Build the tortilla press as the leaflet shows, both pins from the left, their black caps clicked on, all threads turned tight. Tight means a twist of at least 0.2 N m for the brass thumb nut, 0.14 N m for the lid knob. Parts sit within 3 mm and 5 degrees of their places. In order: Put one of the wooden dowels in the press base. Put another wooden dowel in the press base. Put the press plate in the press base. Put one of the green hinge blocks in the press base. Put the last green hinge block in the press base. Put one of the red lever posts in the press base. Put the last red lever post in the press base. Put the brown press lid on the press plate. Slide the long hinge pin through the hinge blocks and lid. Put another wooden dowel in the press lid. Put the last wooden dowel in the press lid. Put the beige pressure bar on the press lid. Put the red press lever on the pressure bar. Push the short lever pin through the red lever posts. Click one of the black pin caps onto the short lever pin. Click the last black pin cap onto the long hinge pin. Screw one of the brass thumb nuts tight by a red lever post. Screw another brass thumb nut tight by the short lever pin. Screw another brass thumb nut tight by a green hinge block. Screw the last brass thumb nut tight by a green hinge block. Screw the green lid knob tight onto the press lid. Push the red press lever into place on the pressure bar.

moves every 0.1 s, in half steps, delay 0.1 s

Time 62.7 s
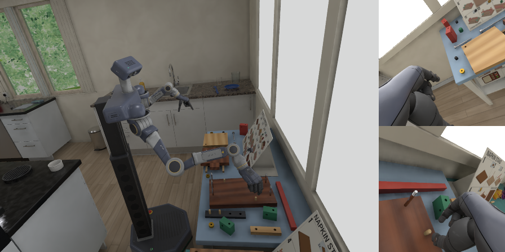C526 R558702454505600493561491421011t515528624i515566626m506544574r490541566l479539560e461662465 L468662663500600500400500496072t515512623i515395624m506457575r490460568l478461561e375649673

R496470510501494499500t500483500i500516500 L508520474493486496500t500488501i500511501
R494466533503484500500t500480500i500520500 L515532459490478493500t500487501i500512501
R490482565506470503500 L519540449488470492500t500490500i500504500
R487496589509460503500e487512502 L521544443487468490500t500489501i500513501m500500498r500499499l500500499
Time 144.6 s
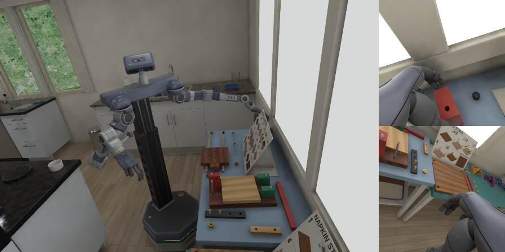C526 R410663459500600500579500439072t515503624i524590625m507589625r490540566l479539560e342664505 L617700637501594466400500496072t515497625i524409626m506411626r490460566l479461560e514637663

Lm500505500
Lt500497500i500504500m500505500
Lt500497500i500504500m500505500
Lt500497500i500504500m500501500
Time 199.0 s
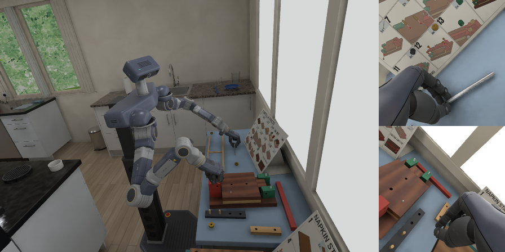C526 R508663434500600500600500507000t515539625i517551626m506543573r490540564l479540558e425662421 L556720594504600504401503513003t515465625i524447626m506447625r490460560l479460555e474643646

L499478501
L499476501m500506497r500499498l500499498
L497476500e507480504
L497478500r500499498l500499498
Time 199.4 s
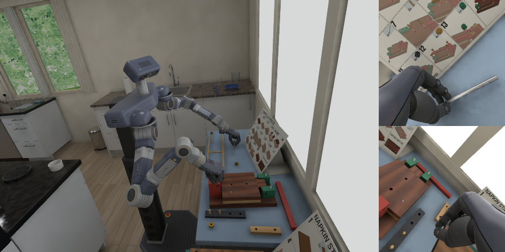C526 R508663434500600500600500507000t515539625i517551626m506543573r490540564l479540558e425662421 L556715594504600504401504513003t514465625i524448626m506446625r490459558l478459552e474640648

L497480500
L497480500
Lr499499499
L499494501
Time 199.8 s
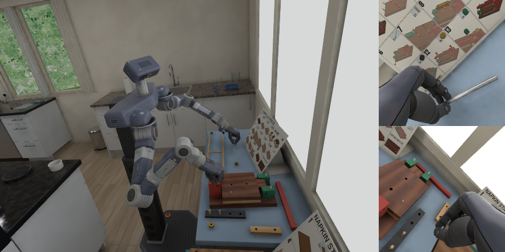C526 R508663434500600500600500507000t515539625i517551626m506543573r490540564l479540558e425662421 L556712594504600504401504513003t514465625i524448626m506446625r490458556l478458551e474638648

hold
hold
R514510514504502498500 L501480496
R535522527508502500500 L505466486499498499500
R555532541513502501500 L520476461497494497500
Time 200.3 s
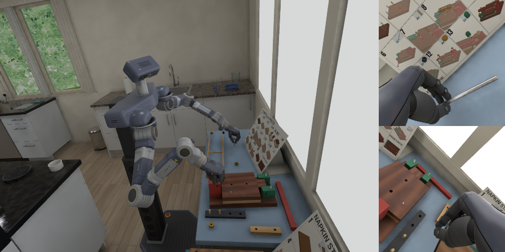C526 R511664436500600502600500506000t515539625i517551626m506543573r490540564l479540558e426662421 L557709593504600504401504513003t514465625i524448626m506446625r490458556l478458551e474637649

R566538549516504501500 L535496437497492494500e549524463
R573544553517504500500 L541508425496492493500e554532452
R575544555517504500500 L538508428496492493500e550532451
R571542556517504500500 L528504444497494494500
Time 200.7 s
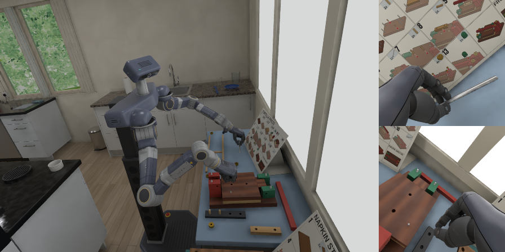C526 R526673447499599514600500504000t515539625i517551626m506543573r490540564l479540558e435665424 L564708580508600501401508507003t514465625i524448626m506446625r490458556l478458551e483640642

R565540554516504498500e543508519 L517500461498496496500
R553530543513502498500 L508500483
R536520529510502498500 L501500496499500499500
R517510517
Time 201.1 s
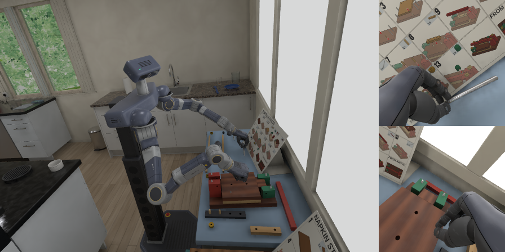C526 R539681457499597525600500502000t515539625i517551626m506543573r490540564l479540558e445667428 L568709573510600500401510505003t514465625i524448626m506446625r490458556l478458551e489644635

Lt504483495r500499500
hold
hold
L497498500
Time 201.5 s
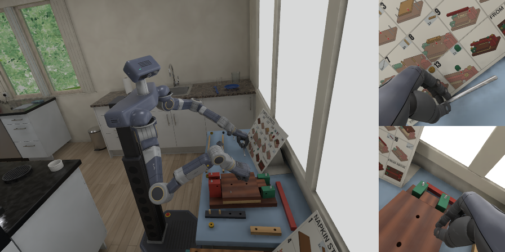C526 R541682459500597526600500502000t515539625i517551626m506543573r490540564l479540558e447668429 L568709573510599500401510505003t515464625i524447626m506446625r490457556l478458551e488644635

hold
B500491499
B499477498
B498462496
B498453495
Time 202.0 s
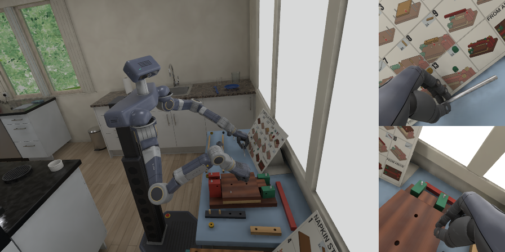C526 R540681456500597525600500501000t515539625i517551626m506543573r490540564l479540558e446668424 L568710570510599499401510505003t515464625i524447626m506446625r490457556l478458551e488644631

R495502485 B498450494
B499454495
B499465496
B499480498
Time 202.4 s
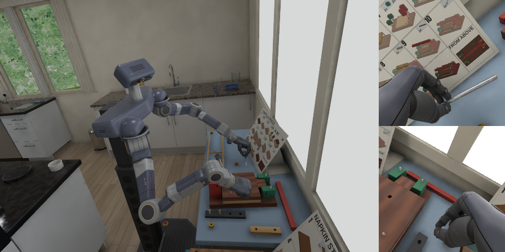C526 R535682430501596527600499499000t515539625i517551626m506543573r490540564l479540558e440668403 L565709543510599500401510507003t515464625i524447626m506446625r490457556l478458551e487644609

hold
hold
hold
hold
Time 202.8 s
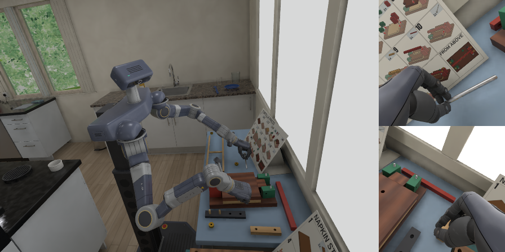C526 R535682427501597526600499499000t515539625i517551626m506543573r490540564l479540558e440668398 L564709540510599500401510507003t515464625i524447626m506446625r490457556l478458551e486644604

hold
hold
hold
hold
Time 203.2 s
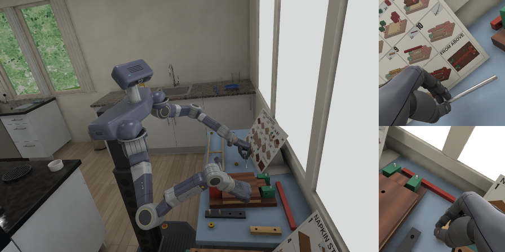C526 R535682426501597526600499499000t515539625i517551626m506543573r490540564l479540558e439668398 L564709539510599500401510507003t515464625i524447626m506446625r490457556l478458551e486644604

hold
R514506511503500500500 L499476501
R533516520508502500500 L500452494
R552526530511502500500 L511446474499498499500
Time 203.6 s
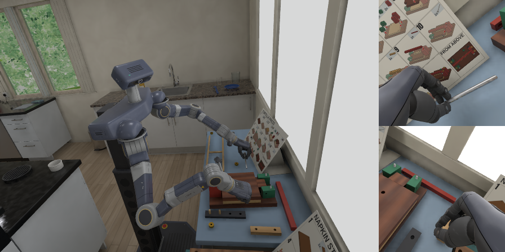C526 R537683428501596528600500499000t515539625i517551626m506543573r490540564l479540558e442668399 L564706539510599500401510507003t515464625i524447626m506446625r490457556l478458551e487642605

R565532537514504500500 L523454447497494494500e539488465
R572536541517504500500 L534474427496490493500e550500442
R573538545517504500500 L539496418494490492500e549512428
R573538545516504498500 L532514431496492493500e538518434
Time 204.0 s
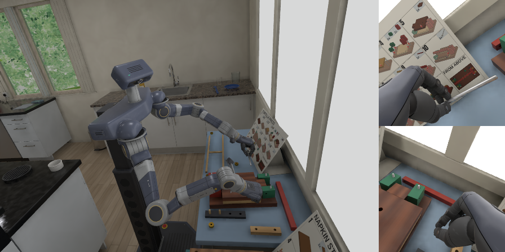C526 R549689435501593537600500497000t515539625i517551626m506543573r490540564l479540558e450667403 L569698529513599498401513503003t515464625i524447626m506446625r490457556l478458551e493641598

R572536544516504498500 L523524453497494494500
R559530542514504497500 L514532477
R545526540511504497500 L507532493500500497500
R523522533 L501520501
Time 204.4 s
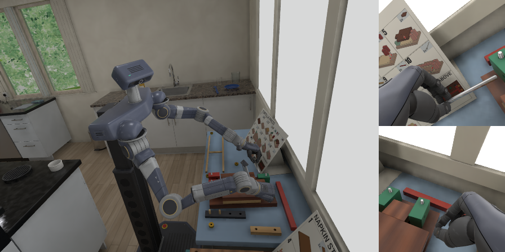C526 R565697444502588547600500495000t515539625i517551626m506543573r490540564l479540558e461666409 L575704518517599496401517498003t515464625i524447626m506446625r490457556l478458551e499645586

R508516527 L497506500
R499512521
R498508517
R498506514
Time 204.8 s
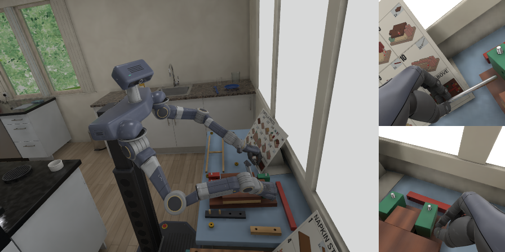C526 R569701451503587550600500494000t515539625i517551626m506543573r490540564l479540558e464666412 L576706518518598497402517499003t515464625i524447626m506446625r490457556l478458551e498647585

R499506513
hold
R497500506 L499498501
R497498503
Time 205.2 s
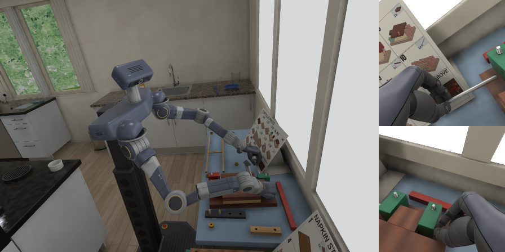C526 R569703453503587549600500494000t515539625i517551626m506543573r490540564l479540558e464667413 L576706518517598497402517499003t515464625i524447626m506446625r490457556l478458551e498647585

hold
L497498500
L497498494
L495498487
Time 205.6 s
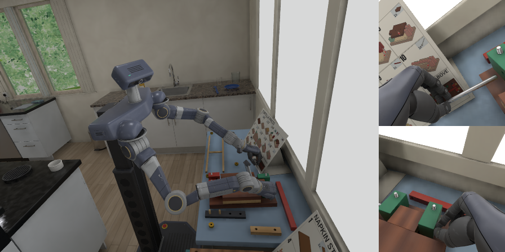C526 R569703453503587549600500494000t515539625i517551626m506543573r490540564l479540558e464667414 L576706517517598497402517499003t515464625i524447626m506446625r490457556l478458551e498647585

L495498487
L496498490
L497498492
L497498492
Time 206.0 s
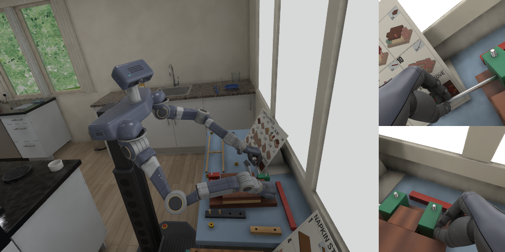C526 R569703453503587550600500494000t515539625i517551626m506543573r490540564l479540558e464667414 L575706515517598497402517499003t515464625i524447626m506446625r490457556l478458551e499647584

L497498494
hold
hold
L498496487497502506500e512488487
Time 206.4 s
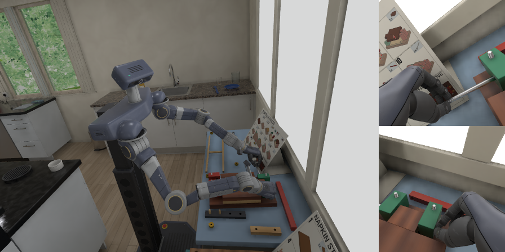C526 R569703453503587550600500494000t515539625i517551626m506543573r490540564l479540558e464667414 L575706514517598497402517498003t515464625i524447626m506446625r490457556l478458551e499647583

L501498473497504511500
L502498469499502516500
L502498472500500520500t503483493m500506497
L500496480500500514500
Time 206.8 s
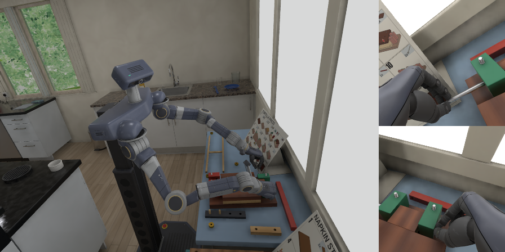C526 R569703453503587550600500494000t515539625i517551626m506543573r490540564l479540558e464667414 L575707509508600496400508500003t515464625i524447626m506446625r490457556l478458551e502645579

L498496487500500508500
L497498492499500507500
L497498492499502507500
L498498496
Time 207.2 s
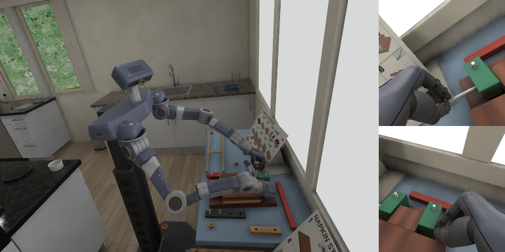C526 R569703453503587550600500494000t515539625i517551626m506543573r490540564l479540558e464667414 L575706505500600496400500500002t515464624i525447626m507446625r490457556l478458551e505643574

L499498499501500501500
hold
hold
L500498492502500507500
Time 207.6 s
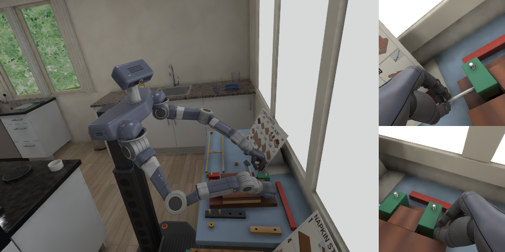C526 R569703453503587550600500494000t515539625i517551626m506543573r490540564l479540558e464667414 L575706505499600496400499500002t515464624i525447626m507446625r490457556l478458551e505643572

L502500480502500516500
L502500474502500518500
L499498475500500517500
L497498475499500513500
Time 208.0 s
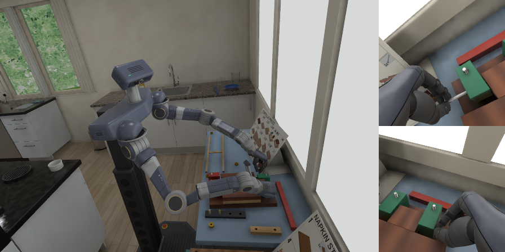C526 R569703453503587550600500494000t515539625i517551626m506543573r490540564l479540558e464667414 L575707500488599498401488500002t515464624i525447626m507446625r490457556l478458551e507641566

L497498475
L497496475e508488469
L497498477500498500500t503488496i498508497m499505497e505490472
L497498486t501496499i499503499m500502499
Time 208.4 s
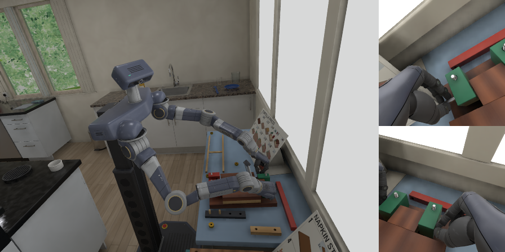C526 R569703453503587550600500494000t515539625i517551626m506543573r490540564l479540558e464667414 L575707495483599497401483500002t515464624i525447626m507446625r490457556l478458551e508640559

L497500497500500500500t500501500i500499500m500499500
Lt500502500i500498500m500498500
L497498503t500503500i500496500m500496500
Lt500504500i500496500m500496500
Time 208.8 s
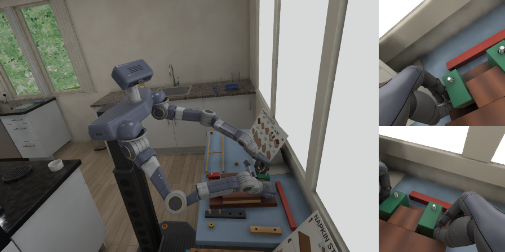C526 R569703453503587550600500494000t515539625i517551626m506543573r490540564l479540558e464667414 L575707493483599497401483500008t515467624i525445626m507443625r490457556l478458551e508639557

Lt500509500i500486500m500489500r500502503l500502504
Lt500506500i499489499m500491500r500503504l500501503
Lr500501505l501502506
Lr500501503l501500503
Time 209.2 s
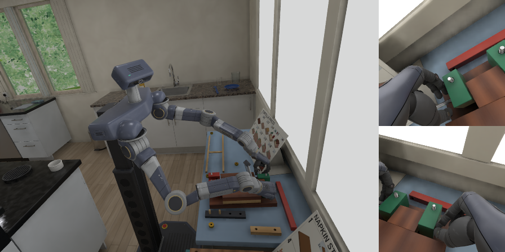C526 R569703453503587550600500494000t515539625i517551626m506543573r490540564l479540558e464667414 L575707493483599497401483500026t515474624i524433625m507433625r490459560l478460555e509639557

L496498504l500500503
L498498517500502500500r500500502l500500502
L499498533501504501500r500500502
L500498541503504500500r500500502
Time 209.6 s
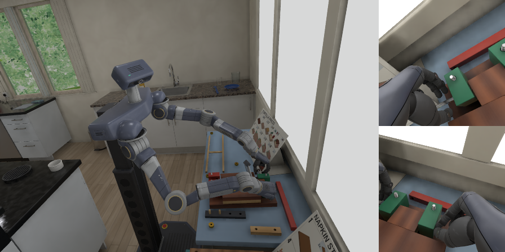C526 R569703453503587550600500494000t515539625i517551626m506543573r490540564l479540558e464667414 L575707496483599498401483501026t515474624i524432625m507433625r490459562l478460558e508640558

L498498542503504500500r500500502l501500501
L497498544501504499500r500500502
L498498542500506500500r500500502
L498498540501504501500l500501501
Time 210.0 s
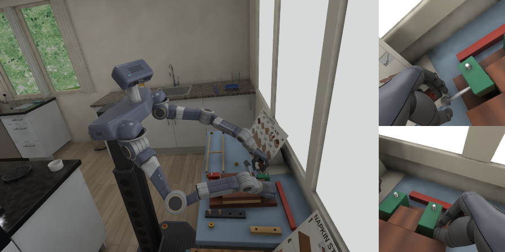C526 R569703453503587550600500494000t515539625i517551626m506543573r490540564l479540558e464667414 L575707505483599500401483504026t515474624i524432625m507433625r490460565l479460559e507640566

L498498534503504500500
L498498520e499494513
hold
L499498501m499500500
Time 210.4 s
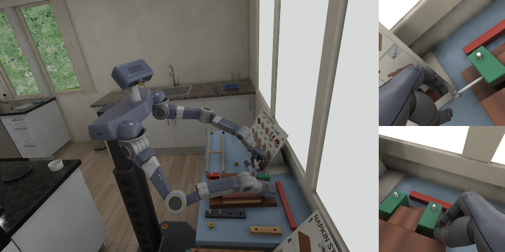C526 R569703453503587550600500494000t515539625i517551626m506543573r490540564l479540558e464667414 L575707510483599501402483506026t515474624i524432625m507433625r490460566l478461560e506640571

Lt500495500i500503500m499504500
Li500504500m500505500
Lt500495500i500504500m500505500
Lt500495500i500504500m500505500
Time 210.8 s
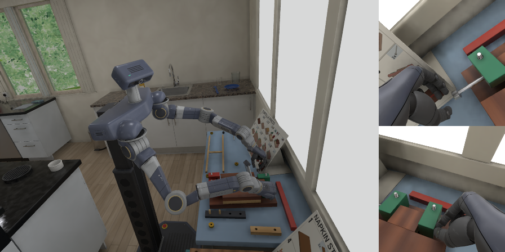C526 R569703453503587550600500494000t515539625i517551626m506543573r490540564l479540558e464667414 L575707510483599501402483506018t515469624i524436625m506437625r490460566l478461560e506640571

Lt500495500i500504500m500505500
Lt500495500i500504500m500505500
Lt500495500i500504500m500505500
Lt500495500i500504500m500505500
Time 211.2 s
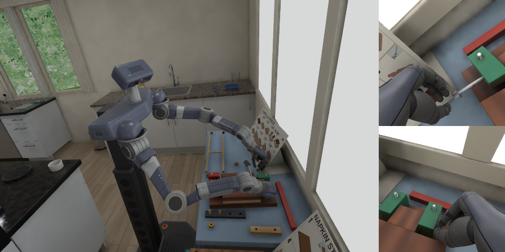C526 R569703453503587550600500494000t515539625i517551626m506543573r490540564l479540558e464667414 L575707510483599501402483506008t515464625i524440625m506443625r490460566l478461560e506640571

Lt500495500i500504500m500505500
Lt500495500i500505500m500505500
Li500505500
Li500505500
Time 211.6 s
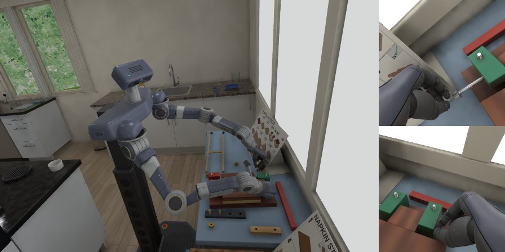C526 R569703453503587550600500494000t515539625i517551626m506543573r490540564l479540558e464667414 L575707510483599501402483506000t515459625i524445625m506448626r490460566l478461560e506640571

Lt500496499i499501500m500502499
Lt500490497i499503499m500505498r500500498l501499498
L497498500t500492497m500504498r500500497l501499497
L497498492t500495498i500501499m500503499r500500497
L497498480t500496499m499502499r500500497l500500498
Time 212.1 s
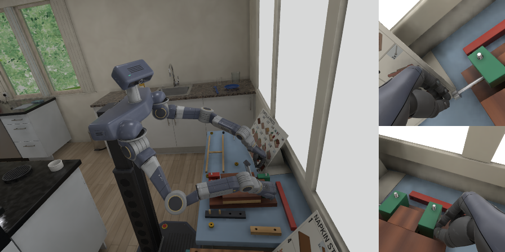C526 R569703453503587550600500494000t515539625i517551626m506543573r490540564l479540558e464667414 L575707510483599501402483506000t515457625i524447626m507449626r490460564l479461558e506640571

L495498479r500499498l500500498
L497498483
L497498486t500495498r500499499
L497498489
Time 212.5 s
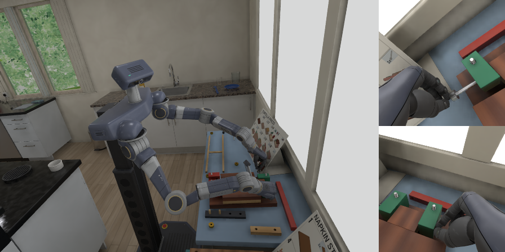C526 R569703453503587550600500494000t515539625i517551626m506543573r490540564l479540558e464667414 L575706506483599501402483506000t515457625i524447625m506449626r490459561l479460556e507640568

L497500494
hold
Ll500499500
hold
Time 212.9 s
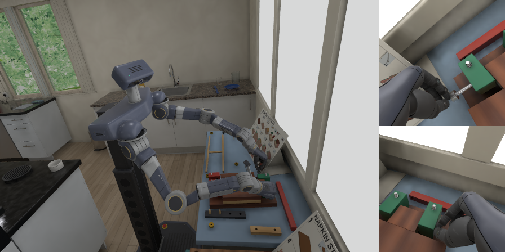C526 R569703453503587550600500494000t515539625i517551626m506543573r490540564l479540558e464667414 L575707505483599501402483506000t515457624i524447625m506449626r490459561l479460555e507640567

L497498497
L497498486
L496498472
L495498465499500501500
L496498466
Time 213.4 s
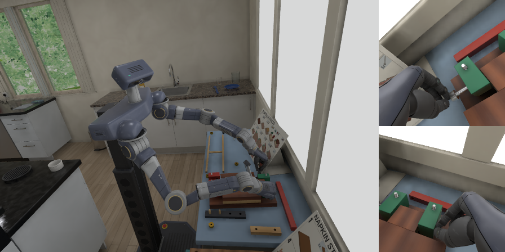C526 R569703453503587549600500494000t515539625i517551626m506543573r490540564l479540558e464667414 L575707501483599501402483506000t515457624i524447625m506449626r490459561l478460555e508640564

L497498475
L495498485
L497496503
L500490520
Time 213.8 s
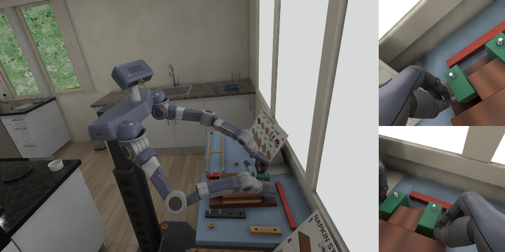C526 R569703453503587550600500494000t515539625i517551626m506543573r490540564l479540558e464667414 L574706495482598501402482506000t515457624i524447625m506449626r490459561l478460555e508640559

L503472520e505482513
L506456511
L506456508
L503466506
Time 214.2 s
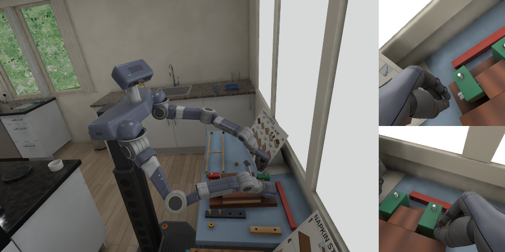C526 R569703453503587550600500494000t515539625i517551626m506543573r490540564l479540558e464667414 L576701498483598501402483506000t515457624i524447625m506449626r490459561l478460555e509637562

L500480503
hold
hold
hold
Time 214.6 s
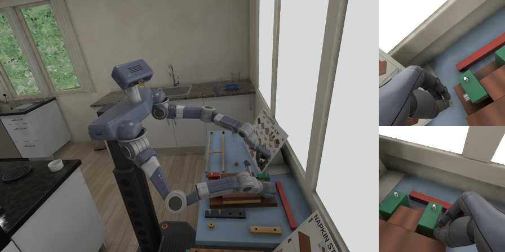C526 R569703453503587550600500494000t515539625i517551626m506543573r490540564l479540558e464667414 L576697499482598501402482506000t515457624i524447625m506449626r490459561l478460555e509635562

R497488486
R495480470e502486483
R495476465
R496480469
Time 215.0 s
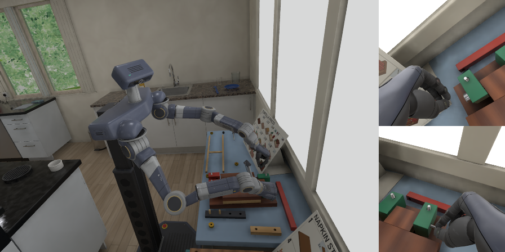C526 R569700449503587549600500494000t515539625i517551626m506543573r490540564l479540558e464666412 L576697499482598501402482506000t515457624i524447625m506449626r490459561l478460555e509635562

R497488483 L499498501
hold
hold
hold
hold
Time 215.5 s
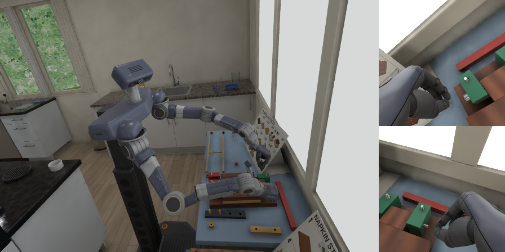C526 R568698445503587550600500494000t515539625i517551626m506543573r490540564l479540558e463665410 L576697499482598501402482506000t515457624i524447625m506449626r490459561l478460555e509635562

R489480500499496499500 L492476509
R474464495494492497500t501499500i500502500r500500501l500500501 L485456519500502497500
R442472489486482495500t501493500i499510501m500500501 L469456547498504496500
R410492484479470493500t500489500i498516501r500500502 L451464575498506496500e480496591
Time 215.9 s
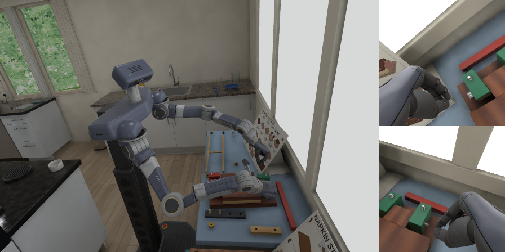C526 R565694444502588547600498498000t515538625i517551626m506543573r490540565l479540558e462665408 L575691501484599501402484507000t515457624i524447625m506449626r490459561l478460555e509634566

R396502484476464494500i498517501m500500502l500500501 L441468588498508496500e467494604
R392504483473462494500t500494500m500500501 L440468589498508496500e459498599
R392506480473462494500i500503499l500499501e430518483 L440468589500508497500e449498595
R393508479474462492500i500499499e428516486 L441468588500508497500e441498591
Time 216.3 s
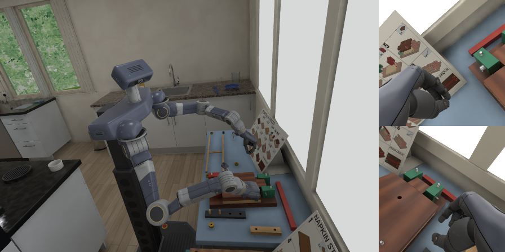C526 R542695440498596529597495525012t515528625i515567627m506544575r490540566l479540559e448670404 L563684520488599501402488512000t515457624i524447625m506449626r490459561l478460555e502633588

R392508480474462492500 L441470588500508494500e434494586
R392508480473462494500 L441470588500508494500
R399508481474466495500 L441468588498508496500
R412512485479470496500 L443468589500508497500
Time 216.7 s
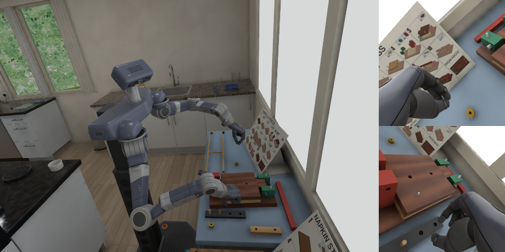C526 R520697435499600509586497551012t515528625i515565626m506544574r490540566l478539560e430674404 L551677539492600501402492518000t515457624i524447625m506449626r490459561l478460555e488632608

R443524490487480499500 L443470589500508497500e407494560
R474534495494490500500 L443470586498506496500e398494555
R493524499 L443468586498506496500e395496544
R497508500 L443468586500508497500e392500535
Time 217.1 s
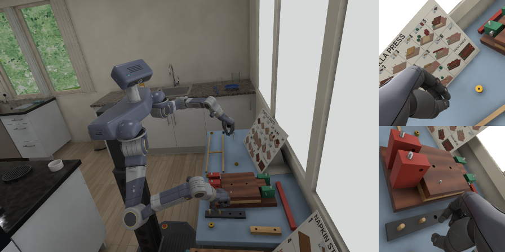C526 R510702433500600500579500561012t515528625i515565626m506544574r490540566l478539560e419678408 L537670561496600500403496524000t515457624i524447625m506449626r490459561l478460555e460632624

L444470585501508496500e394500524
L447472579500506494500e398502514
L456476563500506497500
L469482545499504499500
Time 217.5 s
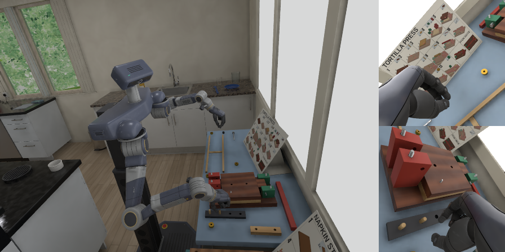C526 R510702433499600500579500561012t515528625i515565626m506544574r490540566l478539560e420678408 L528664577500600500404500528000t515457624i524447625m506449626r490459561l478460555e443632628

L485492522500502500500
L494498506
hold
R499500499
